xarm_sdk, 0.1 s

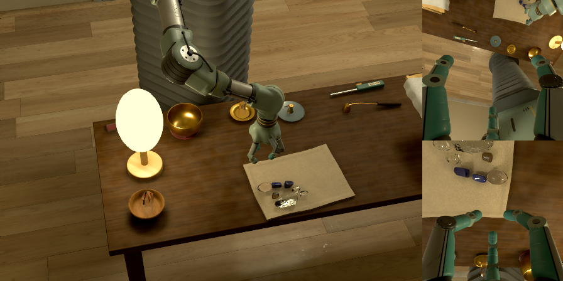R 500 -357 793, -1 -3 -100, -93 -36 2, 46, tips 0 -31 146, 27 16 146, -27 16 146. L 452 -28 1319, 0 0 -100, 0 -100 0, 142, tips 0 82 147, 71 -41 147, -71 -41 147. Camera 993 -1454 2244, -34 55 -76, 84 54 1
right.set_servo_cartesian([499.6, -356.7, 793.4, 178.8, -1.5, -69.0])
right.set_gripper_position(273)
right.move_thumb(0.0, -30.5, 146.3)
right.move_index(26.8, 15.7, 146.4)
right.move_middle(-26.6, 15.7, 146.5)
left.set_servo_cartesian([452.3, -28.0, 1318.8, -179.9, 0.1, 0.2])
left.set_gripper_position(850)
left.move_thumb(0.0, 82.0, 146.6)
left.move_index(71.1, -41.0, 146.5)
left.move_middle(-71.1, -41.0, 146.5)

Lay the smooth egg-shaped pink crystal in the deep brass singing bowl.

right.set_servo_cartesian([543.5, -403.9, 779.4, 179.9, -0.1, -66.1])
right.set_gripper_position(274)
right.move_thumb(0.0, -30.6, 146.3)
right.move_index(26.9, 15.8, 146.4)
right.move_middle(-26.7, 15.8, 146.4)
left.set_servo_cartesian([452.3, -27.6, 1318.8, -180.0, 0.1, 0.2])
